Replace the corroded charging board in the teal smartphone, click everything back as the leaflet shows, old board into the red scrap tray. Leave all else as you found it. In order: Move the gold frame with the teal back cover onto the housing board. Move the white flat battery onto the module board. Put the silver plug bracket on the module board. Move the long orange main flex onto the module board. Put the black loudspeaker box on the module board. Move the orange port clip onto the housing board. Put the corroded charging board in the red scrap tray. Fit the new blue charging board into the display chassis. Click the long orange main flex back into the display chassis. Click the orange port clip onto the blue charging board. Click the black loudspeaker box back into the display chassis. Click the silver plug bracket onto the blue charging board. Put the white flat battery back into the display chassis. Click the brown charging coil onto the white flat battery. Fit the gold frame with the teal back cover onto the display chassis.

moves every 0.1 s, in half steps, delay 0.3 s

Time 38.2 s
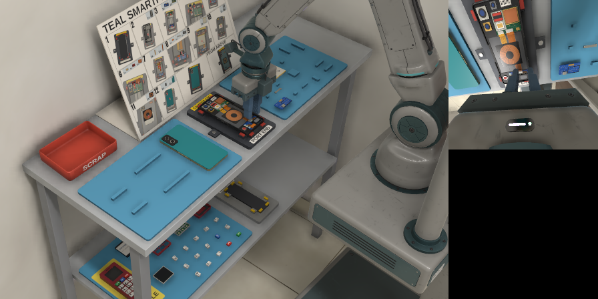C543 R527774570501600499564501577019e578647551

hold
hold
hold
R498506502502500502500
R496510503504500501500
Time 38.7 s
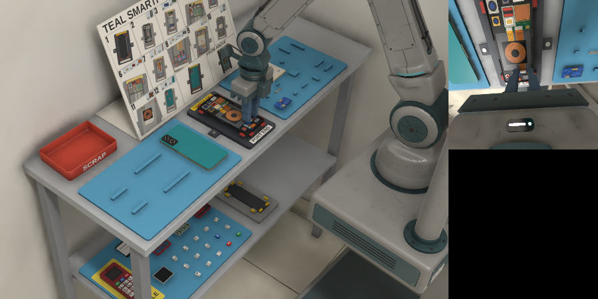C543 R527775569501600498562501579019e577648551

R496510503
R498508500
hold
hold
R500502500500500500489
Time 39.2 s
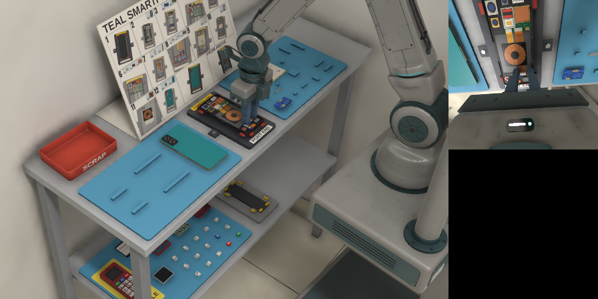C543 R526776570500600500562500579019e576648551

hold
hold
hold
R500502500500500500495
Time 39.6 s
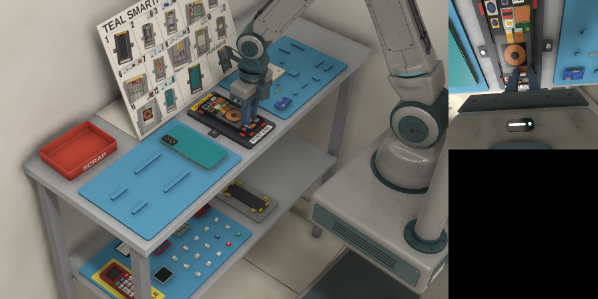C543 R526777570500600500562500579012e576648551

R500498500
R500492500
R500486500
R500484500
hold
R500498500
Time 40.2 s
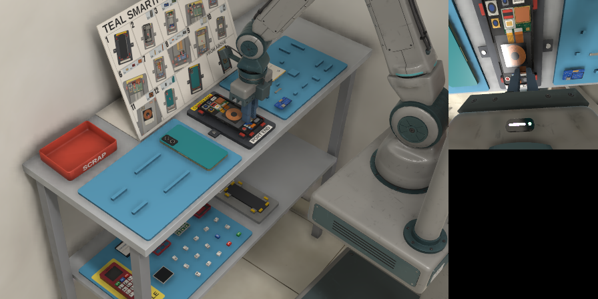C543 R526775570500600500562500579012e577648550

hold
hold
R500500502
R501496508
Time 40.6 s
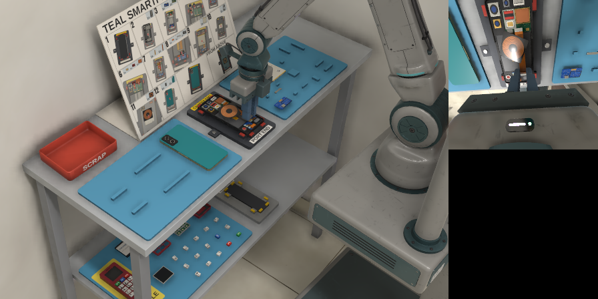C543 R526774570500600500562500579012e577647550

R505494518
R511490537
R518490554
R523490575
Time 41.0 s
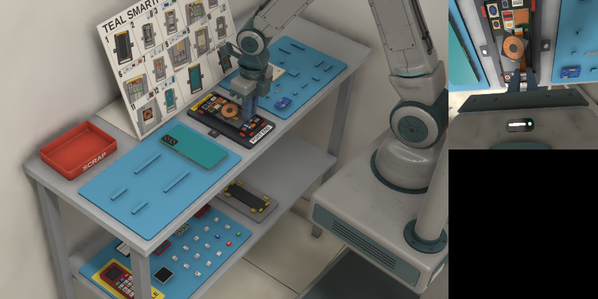C543 R526774571500600500562500579012e578647550

R527492587
R528498593
R528504593
R527514589
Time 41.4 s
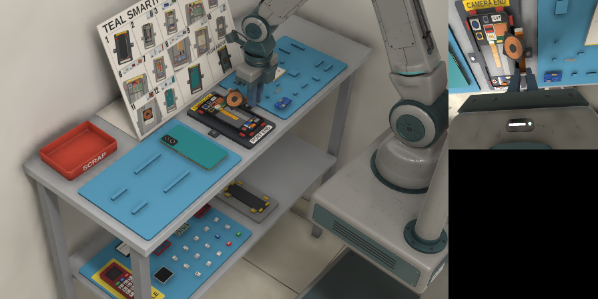C543 R530772585500600500562500579012e581648555

R524524583
R519530564e499524549
R512528543
R507520521
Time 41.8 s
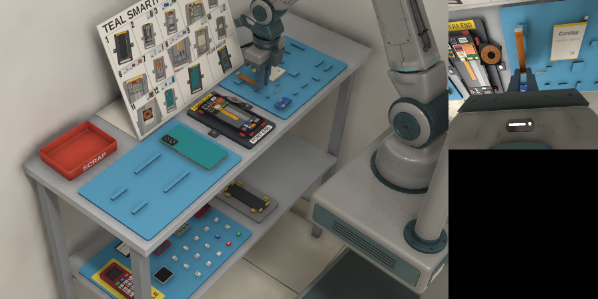C543 R536774603500600500562500579012e581651565

R503512508
R500510502
R500510500
R500510500
